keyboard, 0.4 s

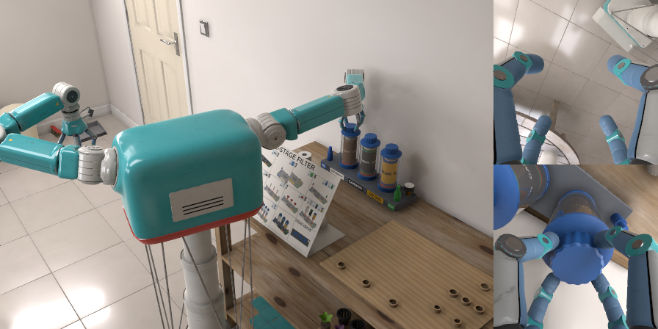R 383 1037 1985, 0 100 0, -40 0 92, 49, tips 0 -30 123, 32 0 123, 0 32 123, -33 0 123. L -626 913 1649, 0 100 0, 96 0 29, 80, tips 0 46 123, 47 0 123, 0 -47 123, -46 0 123. Base. Camera 1259, -2 52 86, 100 5 0

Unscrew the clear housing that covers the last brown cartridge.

R> q12 x18 thumb 0 6 -2 index -5 0 -2 middle 0 -9 -2 ring 8 0 -2
